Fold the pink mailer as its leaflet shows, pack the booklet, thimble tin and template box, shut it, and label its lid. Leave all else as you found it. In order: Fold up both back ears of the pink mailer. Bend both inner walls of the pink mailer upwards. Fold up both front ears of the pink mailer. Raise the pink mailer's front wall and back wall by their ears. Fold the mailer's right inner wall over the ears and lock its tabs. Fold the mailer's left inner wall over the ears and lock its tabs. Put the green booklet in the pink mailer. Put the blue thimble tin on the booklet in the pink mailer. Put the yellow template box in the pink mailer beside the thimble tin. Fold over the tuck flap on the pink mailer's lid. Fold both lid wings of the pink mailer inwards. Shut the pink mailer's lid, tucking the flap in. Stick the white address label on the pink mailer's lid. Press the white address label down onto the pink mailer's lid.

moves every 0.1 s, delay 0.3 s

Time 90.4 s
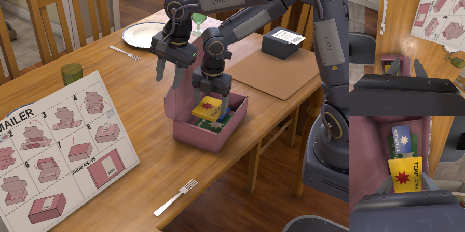C536 R524711547500600500587500451079e589609552 L492667516485599508414483547040e568582482

R498538503
R500525501
R501514500500500501490
R501507500500501501513
R501503500
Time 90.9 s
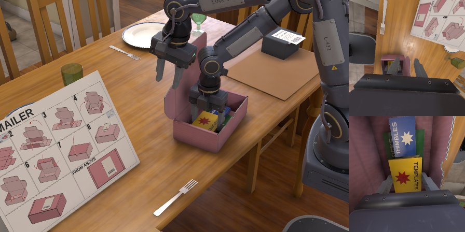C536 R522729548500600500587500451077e582620552 L492667516485599508414483547040e568582482

R501500500500500500500
hold
hold
R502499501
R502492501
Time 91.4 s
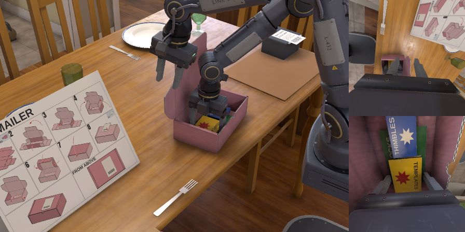C536 R522731548500600500587500451090e582621552 L492667516485599508414483547040e568582482

R502480500
R502466499
R502455499
R503447501500500500492
R504444504500500501500e521471501
R506442508501500502477 L502501504503500498500
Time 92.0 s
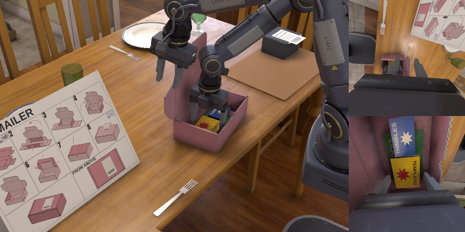C536 R523721548500600500587500451090e586613553 L492667516485599508414483548040e568582482

R507439511502500503500 L502505510508501493500
R508436514502500503473 L502510517513501488500
R508437515502500503500 L503513523517502483500
R504440517503500504488 L504513526520502481500
R498447518503500505500 L503513527522502480500
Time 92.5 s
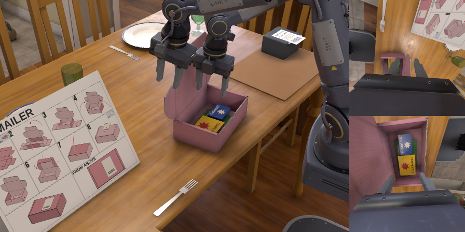C536 R525690551496600502587505451060e600597555 L492669519492598516413485547040e563584482

R487458521503500505500 L503512527521502480500e463527504
R472470527503500505500 L503513527521502480500e463531505
R467486527503500505500 L506515527517502484500
R471498523503500505500 L510521526511501490500
R483508514502500504500 L513521524506500495500
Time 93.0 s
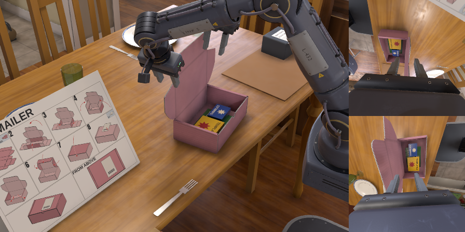C536 R522663561487599507586514451041e606592558 L493676533526583549412499547040e544596483

R494516507 L514520520
R500517502 L510515513
R502513499 L507510509
R502507499 L504505505
hold
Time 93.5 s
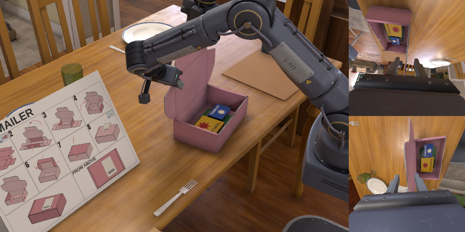C536 R511665570482598510585521452041e600597560 L497687545537571560413504549040e538603487

hold
hold
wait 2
R502499501
hold
hold
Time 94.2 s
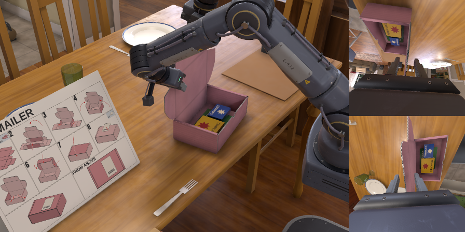C536 R511668570482598510585521452041e600597560 L498689547537571560413504549040e538604487

hold
R505499497e502498495 L502499499500500501460
R510499493
R513499491 L502498499
R514500493501500501500
R515501493 L502499500
R517503492501500501500
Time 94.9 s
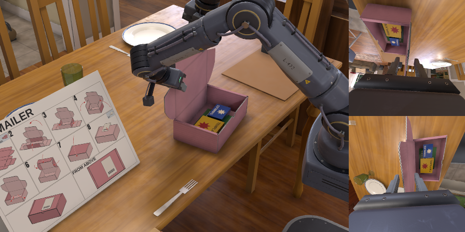C536 R514668568482598510585521452041e602595558 L498689546536571560413503549040e538603487

R518507491
R518512491501499501500
R518518491501500501497
R515522493501500501500
R512525495
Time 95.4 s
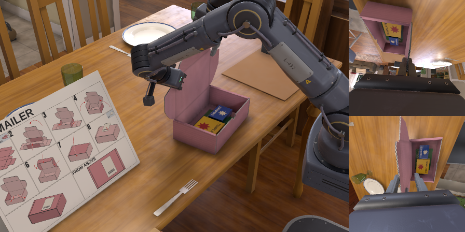C536 R521670564479597512585524452042e609589556 L499689546536571560413502549003e538603487

R508525498500500500500 L501499500500499499500
R504522500501500501500
R502519501 L501499500
R501513501
R501507501
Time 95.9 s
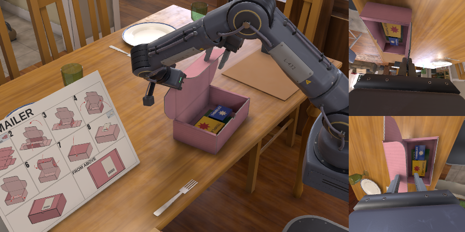C536 R526680561476596513584528453039e610588554 L499689546536571560413502549002e538603487

R502497501
R502486501499500498500
R497472503498500497500
R492464508498500497500
R495470516496500497500
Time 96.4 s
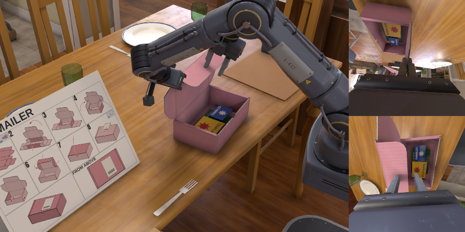C536 R526683561475596514584528454039e610589554 L499689546536571560413502549002e538603487

R504482523494500496500 L502499501500500500518
R509486533491500495500e502501525 L502499501
R511486539489500495500 L502499501500500500538
R511492543489499496500
R510501543489499496500 L501500499499500500500
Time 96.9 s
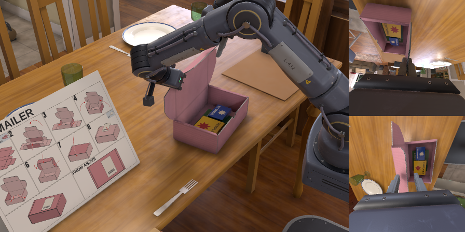C536 R525670568482598506586519452039e611589563 L498689546536571561413503549002e538603487

R508510543490499497500 L497501493494500504500
R507516543491500498500 L493502486487501508500
R506519541492500499500 L490501479480501511500
R505521536493499499500 L487501476476501513500e518490521
R503527522495499499500 L488501477478501513500e517492521
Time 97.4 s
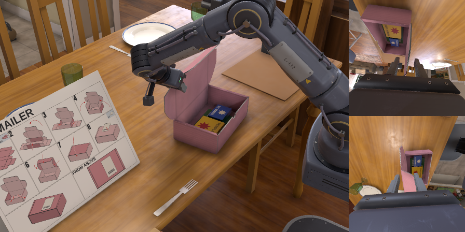C536 R529670591489599487587503451039e609594581 L497689544533576556413502549040e540601488

R500531507 L491501482482501511500e513495517
R499530498499500500500 L493500486488500507500e508498512
R499525495 L496499491493500504500
R499517496 L499499496496500502500
R500509497
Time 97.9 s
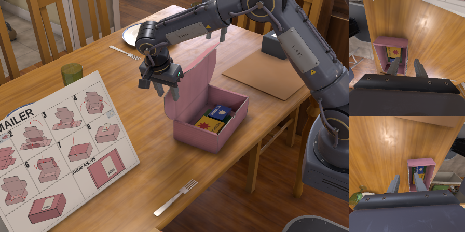C536 R530684603491597478588497452039e605602589 L492690534517596524413503549040e548597496

R501504498
R501501499
hold
hold
hold
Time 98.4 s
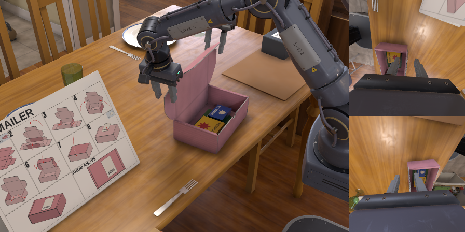C536 R530691602491597477587497452039e603604590 L491690532514597519413503549040e548597497

hold
L501500499
hold
hold
hold
R501499500500500500461 L501499500500500500460
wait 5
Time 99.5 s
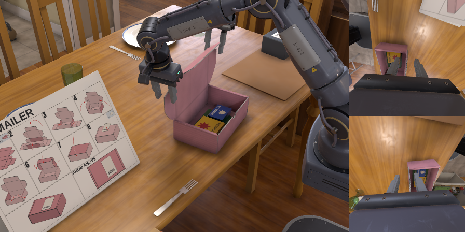C536 R530690602491597477587497452032e603604590 L491690532514597519413503549040e548597497

hold
hold
R504500497500505500500 L503500498500497500500
R508499493500512500500 L505500496500491500500
R511499489500521499500 L508499495500483500500
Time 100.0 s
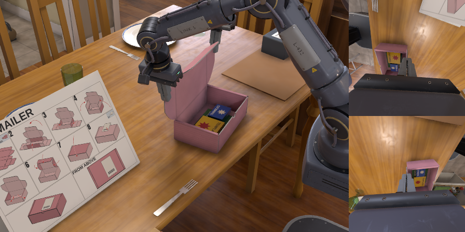C536 R530690602491597477588497452002e603604590 L491690532514597519413503549002e548597497

R511499488501529499500 L512499495499473500500
R509499487501536499500e508482475 L515499498499465500500
R507499485501541499500 L516499501499459501500
R504499483502545499500 L517499505499455501500e531487515
R500500482502546500500 L516499509499453502500
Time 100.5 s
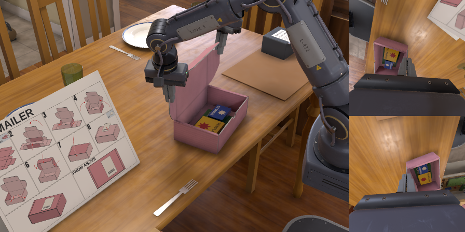C536 R534690598483597484560497420002e609596583 L495690530506597522401503513002e555592496

R497500482502545501500 L515500513501454503500
R494501482502544503500 L514501515502456504500
R494502483502541505500 L512502515504460505500e534503531
R494504485503535507500 L509503514506465507500
R495506488504527510500 L508505511508473509500
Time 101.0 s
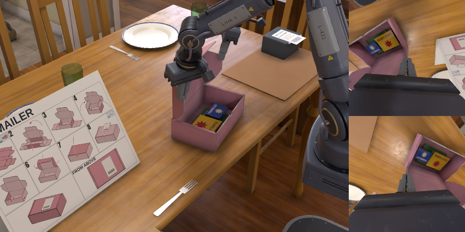C536 R534690589476597505481500402002e608590561 L503690535484597518424500435002e573587506

R499508490505517513500 L507508506510483512500
R503510493507509515500 L508511502511491514500
R506511495508503515500 L508513499511497515500
R507512495509501515500 L507515496510500515500
R506513495509500515500 L506515496509500514500e448499454
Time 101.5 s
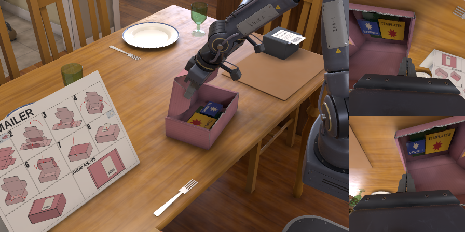C536 R532694583462589525441498419002e608592541 L507694539459589521458502409002e584586512

R506513496509500514500 L506515496509500513500e453509474
R506513498509499513500 L506515498508502513500e461516494
R506513499509499513500e485516489 L506514499507502513500e465521506
R505510499507499510500e486515492 L505512499506502510500e474520512
R504507499506498507518 L504509499504503507500
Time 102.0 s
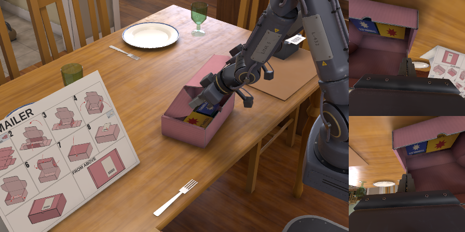C536 R535701581439570538443495418002e606596532 L510701536436569534457504410002e562587495

R503503499 L503505500
hold
R501499500500500500500 L502501501500501499500
hold
R510494500
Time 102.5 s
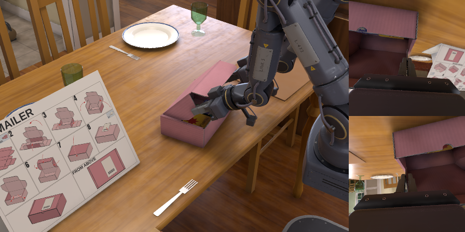C536 R537705581431559542445495417020e601601529 L511705536429558539455504411002e554593499

R521487500501499499504
R529480499502494492500
R530477498504487484505
R529477498507481477500
R527477497508477473508
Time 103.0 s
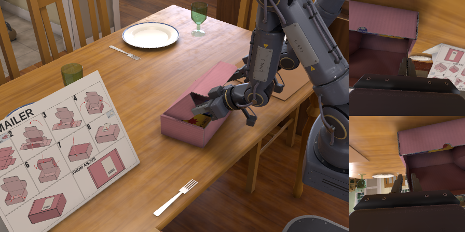C536 R544700580432561540448499414024e608594531 L511705536429558539454504411002e554594500

R516478494509474473500 L501501500
R503479491509472475510
R489481487509470477500
R479481484509468479509
R475482484508468481500
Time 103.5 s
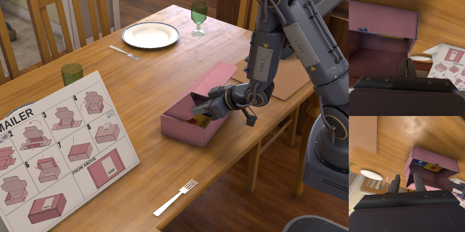C536 R554689578451583526494526404047e629580542 L511705536428558539454504411002e554594500

R475483483507468482508
R471489482507468483500
R467497481507470486506
R463506481505473490500e461520499
R462512481504476492500e460524497
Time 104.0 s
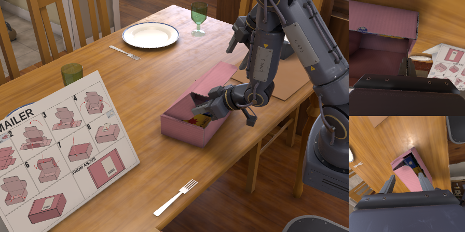C536 R540680569471594516558531425064e623582555 L511705536428558539454504411002e554594500

R473516487503485495500
R489515496501494499500
R499511500
R501507501
R501504500
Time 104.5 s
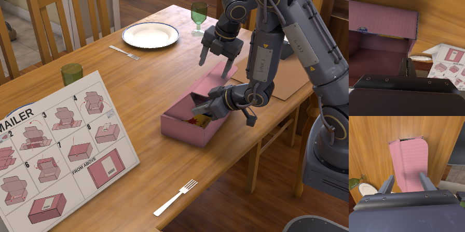C536 R525686562478597513584525451070e606591554 L511705536429558540454504411002e554594500

hold
hold
L501501500500500498518
hold
hold
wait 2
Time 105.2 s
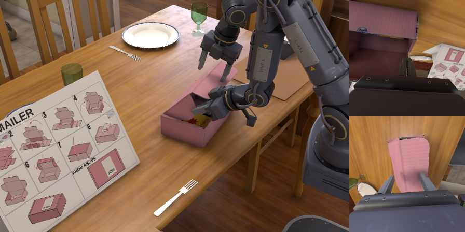C536 R525688562478597513584526451070e606592554 L511705536428557540454504411002e554594500

hold
L501497500
L504493492500499500500
L507489481499498499500
R504503500500499500500 L500487476496500492500e512479459
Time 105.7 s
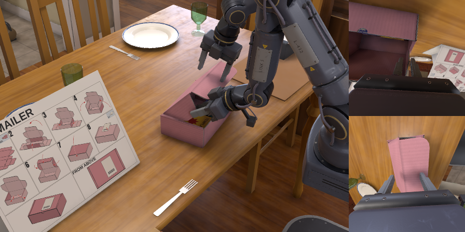C536 R525688562478597513583526451070e606592554 L511705536429559540454505411020e554594499

R506505500500498500500 L489489476491502482506e519475447
R506506500 L480492482489504476500
R505506499 L478495492490505475500
R505507499 L475497503491505474519
R506508498 L472498517492504473500
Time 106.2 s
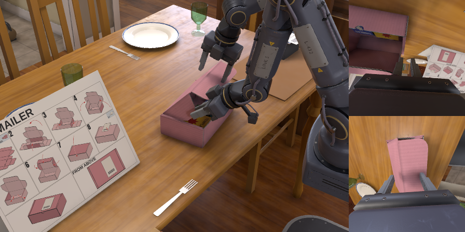C536 R526690562478597513584525453070e606592555 L509700526441573535454505411022e561584481

R506509498 L470501528494504474524
R506510498 L471503533496504475500
R506510497 L475506535497503477523
R506510497 L482512539499503481500
R505510498 L491519541501502487521
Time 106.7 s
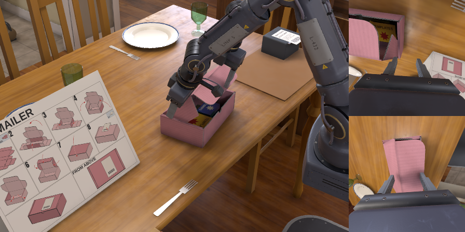C536 R528694561478597513584526453070e606592554 L493700534484595528451516414064e554593497

R504509498 L498525544502502491500
R504507499 L504529543503501494514
R503505499 L509532539503501495500
R502504500 L511531528503501497500
R501504500 L515530517
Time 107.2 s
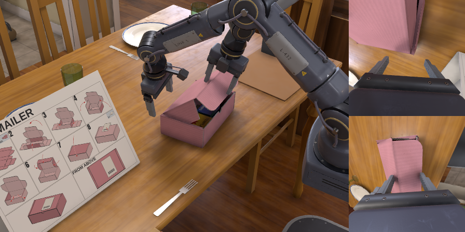C536 R531699559478597513584526453070e605593552 L487710555512595527453530417105e539615511

R500504501500500501497 L515525506
R499505502501500501500 L512516502
R497507502501500501496 L507509500
R496509503501500502500
R494509504501500502500
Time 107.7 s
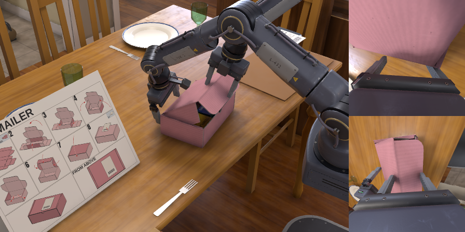C536 R531701559477596513584527453070e604593552 L493725566516594530454534418110e537623516

R494508505501500502500
R492508505501500502496
R492506506501500503500
R493504505502500504493
R496503503504500506500
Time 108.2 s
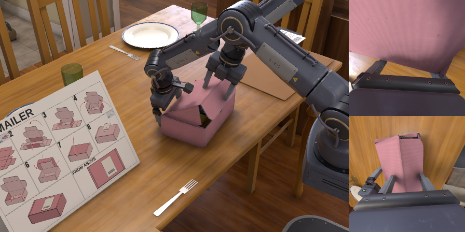C536 R528705561474596514584529454063e600596551 L494727566516594530454534418109e537623516

R499505501504500507497
R502507500503500506500
R504509499501500502500
R505510498498500495500
R506511498495500490514
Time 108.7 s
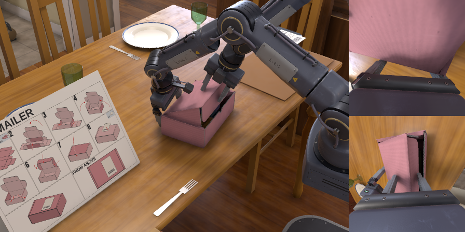C536 R526708562466592518581538455054e600597546 L494727566516594530454534418109e537623516

R508513497493500487500
R510513496492500487525
R510512495493501488500 L501499500
R508510496494500490500 L501499500500500500500
R505510497495500492500
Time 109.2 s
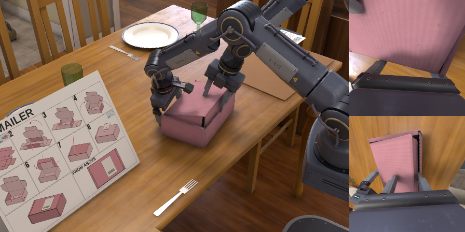C536 R529713561478597512585525453063e596601554 L494727566516594530454534418110e537623516

R504509498497500495500
R503505499
R503503499499500498500
L501499500
hold
